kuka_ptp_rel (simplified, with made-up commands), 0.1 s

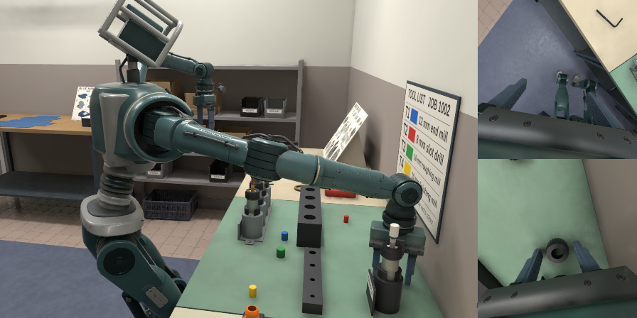R joints 80 63 -96 40 -81 77 -68, 462 -635 16, -1 0 -100, 69 -72 -1, 58. L joints -27 127 41 126 122 -78 54, 341 239 231, 0 0 -100, 0 -100 0, 110. Torso joints 395. Base. Camera -183 -1179 512, 41 87 -27, 90 -43 0

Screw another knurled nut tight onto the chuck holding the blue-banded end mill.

R: PTP_REL {A1 -0.03, A2 -0.06, A3 0.03, A4 -0.11, A5 0.01, A6 -0.02, A7 -0.54}
R: GRIP(18.1)
